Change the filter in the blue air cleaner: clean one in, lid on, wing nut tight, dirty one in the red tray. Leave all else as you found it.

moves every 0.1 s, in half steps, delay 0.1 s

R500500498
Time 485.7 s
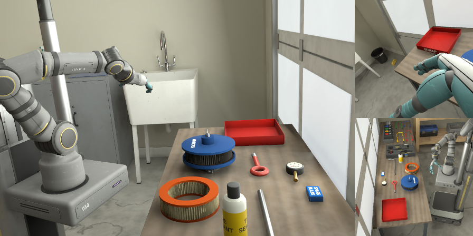C516 R458553553466551579593528523080t513490603i518589604m503590605e386524462

B498504500
B492514500
B484529500
B476542500
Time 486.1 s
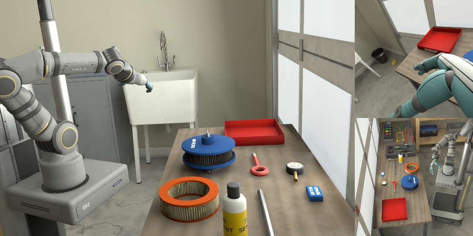C516 R458552556466551579593527523080t513490603i518589604m503590605e385524464

R501500506 B472550500
B470552500
B473548500
B477540500
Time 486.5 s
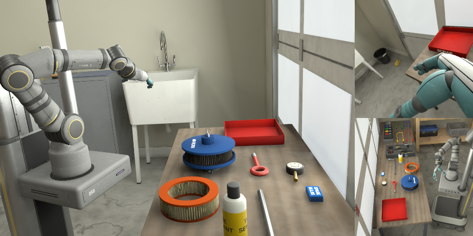C516 R457553579466551579593528523080t513490603i518589604m503590605e385524485

B485527500
B493513500
hold
hold
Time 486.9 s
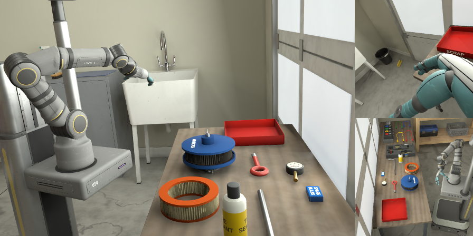C516 R457553590466551579593528523080t513490603i518589604m503590605e384524499

hold
hold
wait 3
R507498495498502498500
R520498489493504493500
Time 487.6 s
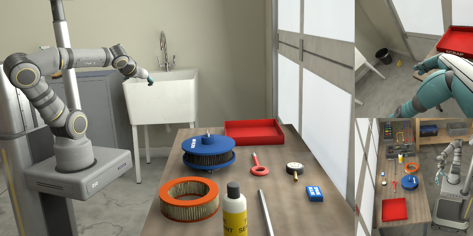C516 R457553589466551579593528523080t513490603i518589604m503590605e384524499

R542496478486508484500e491482533
R566496466476510474500e487470555
R591496449467514467500e488462579
R611500434455516463500e499458595
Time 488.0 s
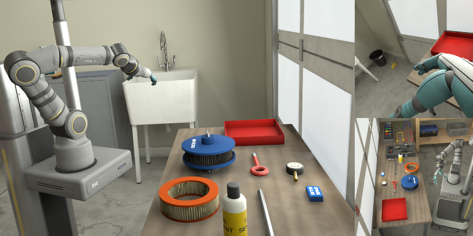C516 R462552587472558577596522518080t513490603i518589604m503590605e383522503

R628506417445516461500e514456607
R639512398439514464500e535458613
R646520381434512470500e556464610
R644532365433508475500e578472597
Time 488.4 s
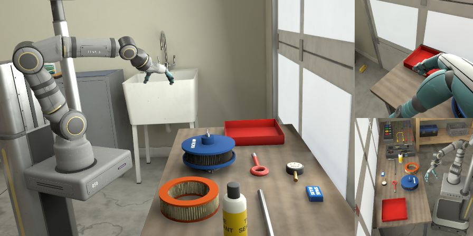C516 R481554575492580560600505507080t513490603i518589604m503590605e384515518

R638542351434506484500e595482579
R626552339439502490500e605492557
R610556337444500497500
R592558340453500501500
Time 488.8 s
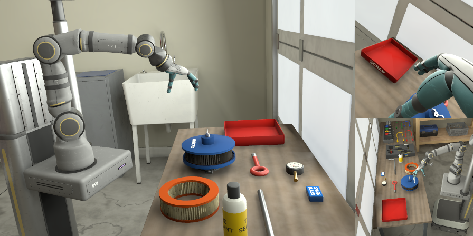C516 R503560552503596528600496503080t513490603i518589604m503590605e398512532

R573556354463498504500
R554548375471500504500e573512487
R535538404479498503500
R520524436488500502500
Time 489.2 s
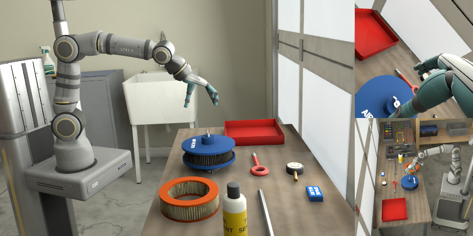C516 R516569528501600506600499505080t513490603i518589604m503590605e413513534

R509512465
hold
hold
hold
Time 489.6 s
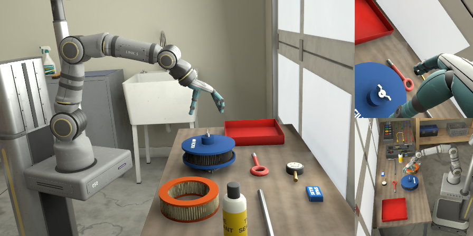C516 R519572520500600500600500505080t513490603i518589604m503590605e417514532

hold
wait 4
R512534498t500503501i500497501m500497500
R525568498t500509501i500491501m500491500
R531594497500498500500t500512501i500489501m500488500
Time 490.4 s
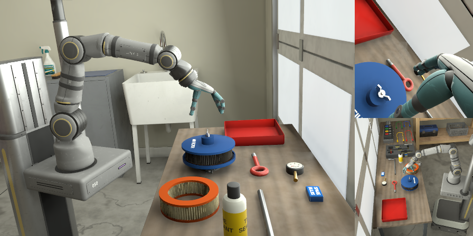C516 R520574520500600500600500505080t513491604i518587605m503588605e417514532

R529596498t500512500i500489500m500488500
R523578497t500509501i500495501m500498500
R519560497t500501500i500500499m500499500
R523538495t500505500i500498500m500498500
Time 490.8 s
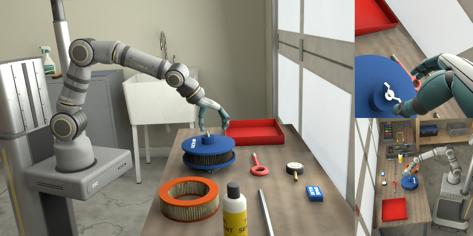C516 R524588520500600500600500506059t513505605i518576606m503577605e424517531

R529520496t501520498i500488500m500492500
R533506497t500499500i500499500m500498500
R535500497t500510500i500496500m500498500
R531500499t499504500i500505499m500502500
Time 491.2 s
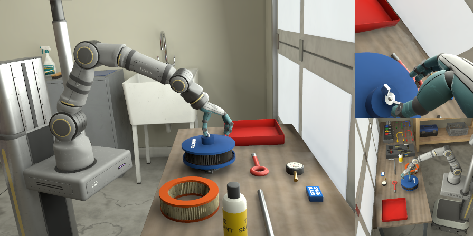C516 R527591520500600500600500505061t514498604i518570606m503573605e429519530

R520500499t498510501m500501500
Rt497514501
Rt497517501
Rt497521500
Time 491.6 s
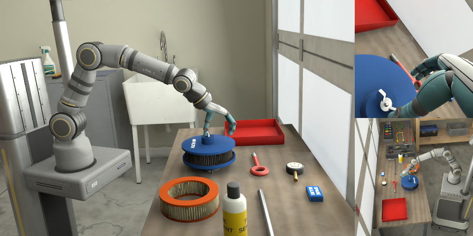C516 R529591520499600500600501505069t514492603i518574605m503574605e431520530

Rt497523500
Rt497524499
Rt498524499
Rt500517498
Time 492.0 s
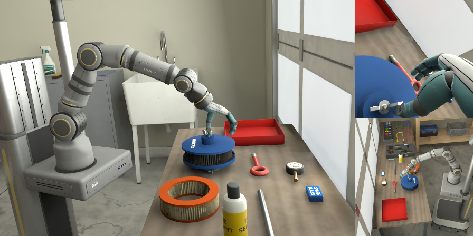C516 R530592520500600500600500505053t511509604i518574605m503574605e431520530

Rt502508499
Rt502501500
Rt501491502
R504498501t501487502
Rt502485502
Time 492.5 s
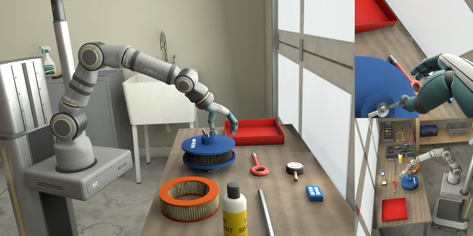C516 R531591520500600500600500505043t511518603i518574605m503574605e432520530

R502500500t502485501
Rt503485500
Rt504486499
Rt506487499
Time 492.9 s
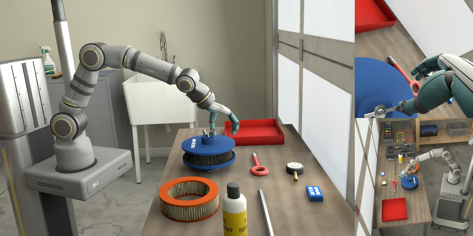C516 R532591519500600500600500506052t510509605i518574605m503574605e432521530

Rt507488499
Rt508489499
hold
Rt509490499
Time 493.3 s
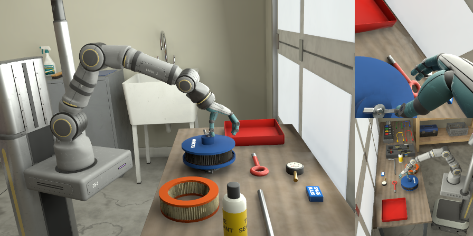C516 R532591519500600500600500506057t509504605i518574605m503574605e432521529

R497498504t510491499
R506500501
R514500502t511493499
R518500515
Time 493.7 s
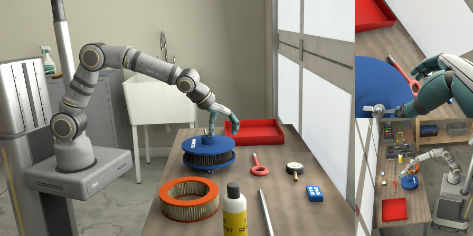C516 R532592519500600500600500506059t510502604i518574605m503574605e433521529

R515498531t510497499
R499498542t509499499
R482498548t509499499
R465500541
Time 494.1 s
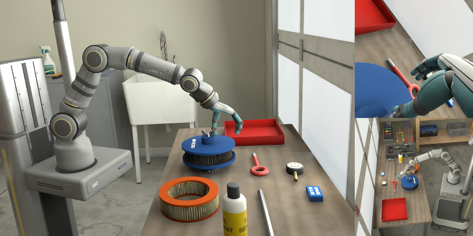C516 R535591522500600500600500506058t514503604i518574605m503574605e435522530

R459500530500500500500
R459500516t501496500
R462500508500498500500t499497500
R466500497t498498500
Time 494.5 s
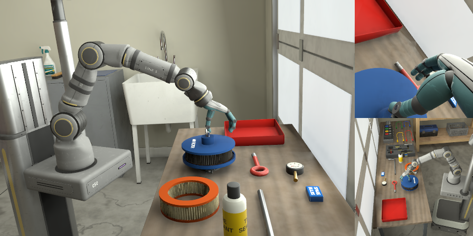C516 R530592527500600500600500506059t520502604i518574605m503574605e430519532

R470498487500496500500t497498500
R477498478t496499500
R484498471500496500500t495499500
R493498467t494500499
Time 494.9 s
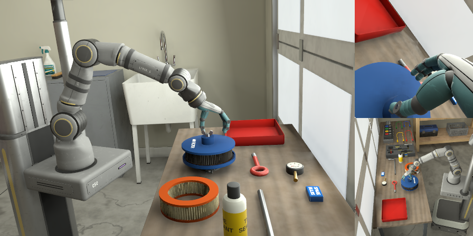C516 R525592527500600500600500508059t518503604i518574605m503574605e426517532

R501498466500496500500t494500499
R511498467t494500499
R518498473t494501500
R525500480500496500500t494502500
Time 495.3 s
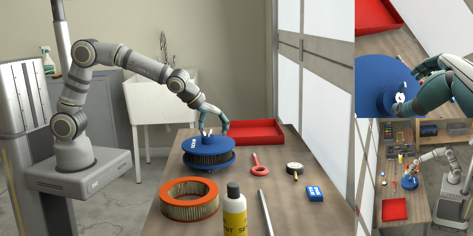C516 R524591522500600500600500509058t516503604i518574605m503574605e426518530

R530498488t494503500
R533500499500496500500t496504500
R531498509t497504500
R527500518500498500500t499504500
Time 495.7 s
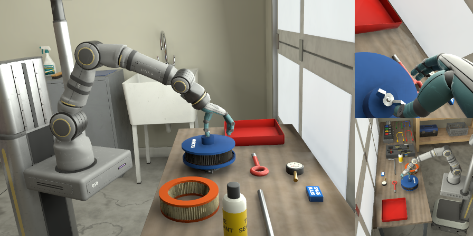C516 R528591520500600500599500511058t510503604i518574605m503574605e430520529

R520500525500498500500t501504500
R512498530500496500500t503504501
R503498533t504503501
R493498531t505503501
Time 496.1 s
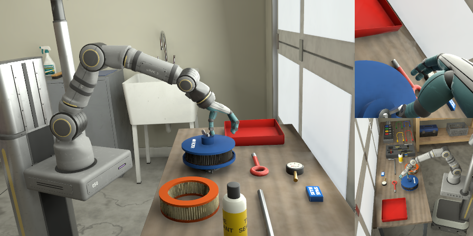C516 R532591523500600500599500512056t508505604i518574605m503574605e433521530

R486500528500498500500t505502501
R476500523500498500500t506500501
R471500516500496500500
R467500505t506497500
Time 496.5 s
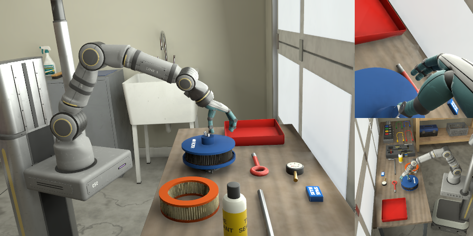C516 R531591527500600500599500514053t510509605i518574605m503574605e431520531

R466500497t505496500
R470500485500498500500t504495499
R475500478t502494499
R482498471500498500500t500494499
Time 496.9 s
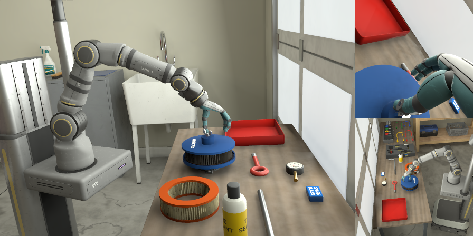C516 R526591528500600500599500515053t516509605i518574605m503574605e427518531

R491498466500496500500t498494500
R501498468t496494500
R509500467t495495500
R518500473500498500500t494497500
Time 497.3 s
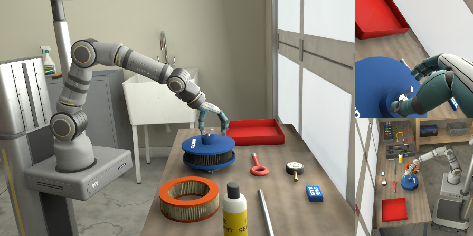C516 R524591524500600499599500517058t518504604i518574605m503574605e426518530

R526498478500498500500t493499500
R530498488500496500500
R531498497t494503499
R529500507t495505500
